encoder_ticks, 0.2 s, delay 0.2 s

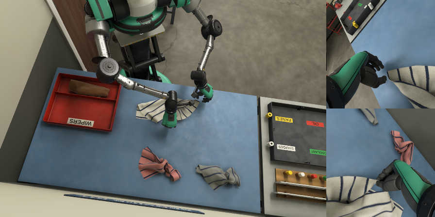R joints 85 17 -106 71 66 -69 88, 561 -51 884, -24 11 -97, 88 -40 -26, 0, tips 14 39 125, 19 51 126, 4 49 125, -13 47 122, -28 49 109. L joints 45 35 -55 96 25 -96 90, 508 178 883, -11 -12 -99, -70 -69 17, 24, tips 15 -28 124, 21 -66 125, 4 -66 125, -12 -66 121, -28 -69 109. Torso joints 330. Base. Camera 848 -331 2083, -29 21 -93, 43 90 7
3020,2244,846,2858,2796,1268,3047,0,14,39,125,19,51,126,4,49,125,-13,47,122,-28,49,109,2561,2442,1419,3143,2337,955,3068,24,15,-28,124,21,-66,125,4,-66,125,-12,-66,121,-28,-69,109,330,0,0,2048

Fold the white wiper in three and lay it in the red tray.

3012,2235,861,2835,2812,1238,3096,0,18,62,116,19,38,120,5,43,122,-13,47,122,-28,49,109,2556,2408,1456,3072,2387,950,3089,26,15,-26,124,21,-67,125,4,-68,125,-12,-68,121,-28,-69,109,330,0,0,2048
